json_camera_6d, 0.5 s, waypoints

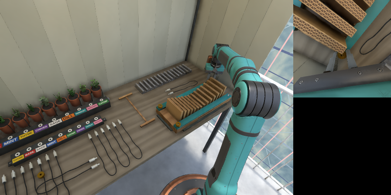R 440 -122 1189, -3 71 70, -99 -13 9, 25. Base. Camera 805, 3 -71 -70
{"arm": {"position": [0.440, -0.122, 1.189], "rotation": [-0.151, 0.693, -0.705, -0.988, -0.126, 0.088], "gripper": 0.025}, "base": [0.000, 0.000, 0.000]}

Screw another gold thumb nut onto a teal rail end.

{"arm": {"position": [0.440, -0.121, 1.190], "rotation": [-0.953, 0.192, -0.234, -0.302, -0.677, 0.672], "gripper": 0.000}, "base": [0.000, 0.000, 0.000]}
